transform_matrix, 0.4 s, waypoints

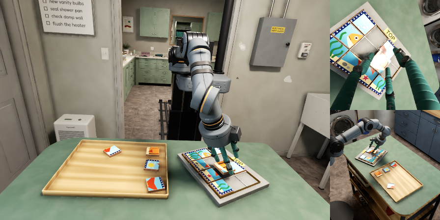R 585 39 68, -20 46 -86, -33 80 50, 66. Base. Camera 1117 -239 475, -93 6 -37, 4 100 6
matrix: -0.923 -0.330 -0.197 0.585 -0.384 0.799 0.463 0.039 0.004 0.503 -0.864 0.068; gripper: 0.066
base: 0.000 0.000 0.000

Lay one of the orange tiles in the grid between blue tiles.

matrix: -0.925 -0.328 -0.194 0.585 -0.381 0.800 0.464 0.038 0.003 0.503 -0.864 0.065; gripper: 0.063
